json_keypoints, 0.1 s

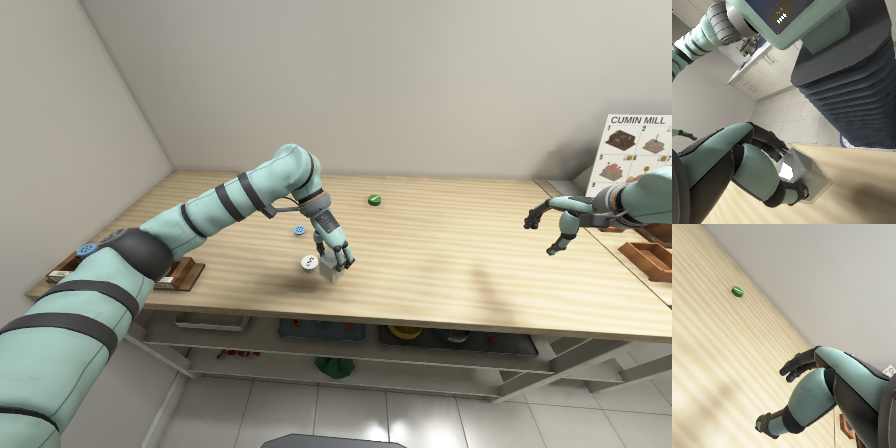R 490 -373 176, 0 1 -100, 100 -1 0, 56, tips 13 5 104, 18 73 105, 3 73 105. L 458 37 112, 2 0 -100, 63 78 1, 38, tips 13 -13 104, 18 -63 105, 3 -63 105. Base. Camera 159 5 495, 73 5 -68, 6 -100 -1
{"right": {"points": [489.4, -374.0, 295.7, 452.0, -373.1, 175.6, 527.5, -373.7, 175.8], "thumb": [12.6, 5.0, 104.3], "index": [18.0, 73.1, 105.5], "middle": [3.3, 73.4, 105.4]}, "left": {"points": [456.1, 36.9, 232.2, 476.1, 59.2, 112.5, 439.7, 14.4, 112.0], "thumb": [13.3, -12.5, 104.5], "index": [17.5, -62.7, 105.3], "middle": [2.7, -63.0, 105.4]}, "base": [0.0, 0.0, 0.000]}

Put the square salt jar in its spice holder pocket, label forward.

{"right": {"points": [489.1, -374.7, 295.6, 451.8, -373.6, 175.4, 527.3, -374.3, 175.7], "thumb": [12.8, 5.1, 104.3], "index": [18.0, 72.9, 105.5], "middle": [3.3, 73.2, 105.4]}, "left": {"points": [458.1, 85.2, 241.8, 467.3, 105.3, 121.9, 450.3, 65.5, 121.7], "thumb": [15.9, -46.2, 93.6], "index": [17.0, -40.8, 99.0], "middle": [3.3, -50.3, 101.8]}, "base": [-0.1, -0.1, 0.000]}
